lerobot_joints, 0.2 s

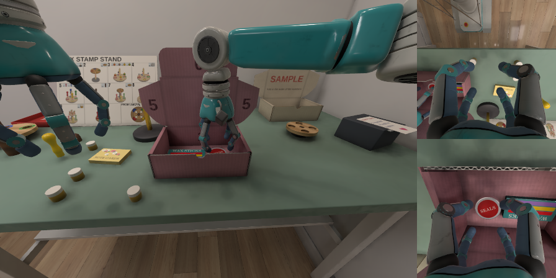R joints 72 19 -66 73 69 -93 21, 493 -49 906, 3 -7 -100, 71 70 -3, 64, tips 0 -39 123, 39 0 123, 0 39 123, -39 0 123. L joints 73 58 -64 125 92 -91 36, 353 189 1006, -5 -3 -100, -70 71 1, 60, tips 0 36 123, 36 0 123, 0 -37 123, -37 0 123. Torso joints 486. Base. Head -3 30. Camera 167 -5 1105, 86 -5 -50, -5 -100 0
{"right_j1.pos": 72.5, "right_j2.pos": 18.6, "right_j3.pos": -66.2, "right_j4.pos": 73.2, "right_j5.pos": 69.1, "right_j6.pos": -93.1, "right_j7.pos": 20.7, "right_grip.pos": 51, "right_thumb_x.pos": 0.0, "right_thumb_y.pos": -38.8, "right_thumb_z.pos": 123.1, "right_index_x.pos": 38.5, "right_index_y.pos": 0.0, "right_index_z.pos": 123.1, "right_middle_x.pos": 0.0, "right_middle_y.pos": 38.8, "right_middle_z.pos": 123.1, "right_ring_x.pos": -38.6, "right_ring_y.pos": 0.0, "right_ring_z.pos": 122.9, "left_j1.pos": 73.0, "left_j2.pos": 58.5, "left_j3.pos": -64.2, "left_j4.pos": 124.8, "left_j5.pos": 92.4, "left_j6.pos": -90.6, "left_j7.pos": 35.6, "left_grip.pos": 47, "left_thumb_x.pos": 0.0, "left_thumb_y.pos": 36.3, "left_thumb_z.pos": 123.1, "left_index_x.pos": 36.4, "left_index_y.pos": 0.0, "left_index_z.pos": 122.9, "left_middle_x.pos": 0.0, "left_middle_y.pos": -36.6, "left_middle_z.pos": 122.9, "left_ring_x.pos": -36.5, "left_ring_y.pos": 0.0, "left_ring_z.pos": 123.2, "t1.pos": 486.4, "forward.pos": 0.0, "left.pos": 0.0, "turn_left.pos": 0.0, "pan.pos": -3.1, "tilt.pos": 30.0}

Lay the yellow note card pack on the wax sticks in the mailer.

{"right_j1.pos": 75.3, "right_j2.pos": 21.0, "right_j3.pos": -63.0, "right_j4.pos": 77.0, "right_j5.pos": 72.1, "right_j6.pos": -97.4, "right_j7.pos": 21.5, "right_grip.pos": 51, "right_thumb_x.pos": 0.0, "right_thumb_y.pos": -39.1, "right_thumb_z.pos": 123.1, "right_index_x.pos": 38.9, "right_index_y.pos": 0.0, "right_index_z.pos": 123.1, "right_middle_x.pos": 0.0, "right_middle_y.pos": 38.8, "right_middle_z.pos": 123.2, "right_ring_x.pos": -38.3, "right_ring_y.pos": 0.0, "right_ring_z.pos": 122.9, "left_j1.pos": 73.0, "left_j2.pos": 58.4, "left_j3.pos": -64.2, "left_j4.pos": 124.8, "left_j5.pos": 92.4, "left_j6.pos": -90.6, "left_j7.pos": 35.6, "left_grip.pos": 47, "left_thumb_x.pos": 0.0, "left_thumb_y.pos": 36.2, "left_thumb_z.pos": 123.1, "left_index_x.pos": 36.5, "left_index_y.pos": 0.0, "left_index_z.pos": 122.8, "left_middle_x.pos": 0.0, "left_middle_y.pos": -37.0, "left_middle_z.pos": 122.9, "left_ring_x.pos": -35.9, "left_ring_y.pos": 0.0, "left_ring_z.pos": 123.6, "t1.pos": 486.4, "forward.pos": 0.0, "left.pos": 0.0, "turn_left.pos": 0.0, "pan.pos": -3.0, "tilt.pos": 30.0}
